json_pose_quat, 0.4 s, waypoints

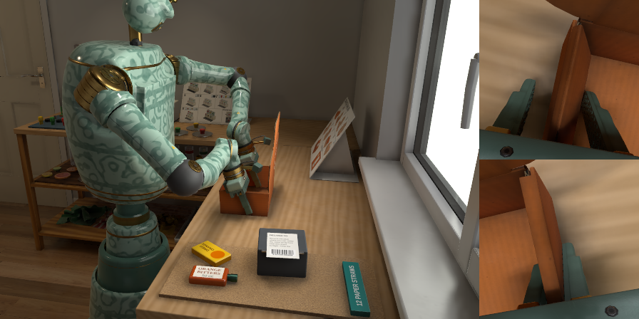R 417 -17 22, 37 1 -93, 2 -100 0, 9. L 418 221 28, 38 4 -93, 2 -100 -3, 50. Base. Camera 591 -1223 610, -16 93 -32, 99 17 1
{"right": {"position": [0.417, -0.017, 0.022], "rotation": [0.003, -0.982, -0.008, -0.186], "gripper": 0.009}, "left": {"position": [0.418, 0.221, 0.028], "rotation": [0.017, -0.981, -0.005, -0.191], "gripper": 0.050}, "base": [0.000, 0.000, 0.000]}

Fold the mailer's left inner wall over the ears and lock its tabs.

{"right": {"rotation": [0.001, -0.981, -0.007, -0.193], "gripper": 0.008}, "left": {"position": [0.418, 0.223, 0.026], "rotation": [0.019, -0.982, -0.008, -0.190], "gripper": 0.000}}
